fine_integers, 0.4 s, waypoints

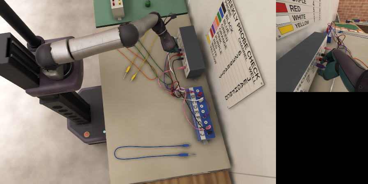R 696 135 62, 56 -4 -82, 3 -100 7, 9, tips 14 31 124, 15 67 126, 7 44 67, -10 41 60, -21 40 55. Base. Camera 422 -491 1168, 0 33 -94, 99 -14 -5
69644,13478,6203,29446,724,9093,912,1388,3108,12370,1496,6671,12557,678,4369,6670,-1033,4140,6044,-2150,3972,5491,0,0,0

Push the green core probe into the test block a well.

66491,14026,10326,29612,1744,9271,885,1408,3044,12382,1493,6367,12553,581,4344,7129,-1031,4082,6425,-2079,3933,5816,-6,-8,1
